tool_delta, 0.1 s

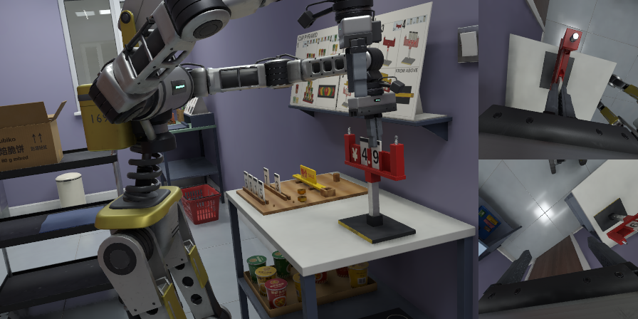R 211 58 805, 0 100 0, 16 0 99, 110. L 329 221 1097, 3 100 -9, -96 0 -29, 4. Base. Camera 465, -2 20 98, 99 11 0

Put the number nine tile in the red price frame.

L500500500500500500496 B500500500
